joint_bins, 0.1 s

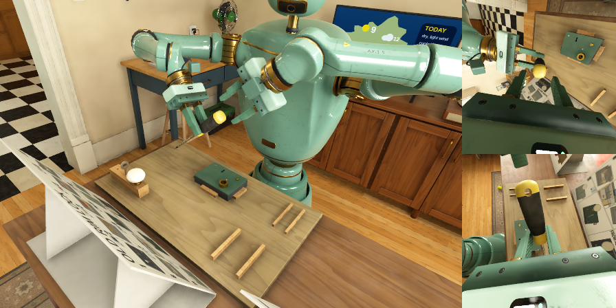R joints 107 41 -87 112 -94 60 -41, 481 -20 199, 14 67 -73, 98 0 19, 26. L joints 133 48 -104 113 143 -54 68, 465 63 280, 14 -71 -69, 10 70 -70, 50. Torso joints 233. Base. Camera 938 426 551, -66 -50 -56, -62 78 4

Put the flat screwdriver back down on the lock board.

130 129 125 128 127 132 117 39 128 130 128 126 130 121 125 116 128 128 128 128
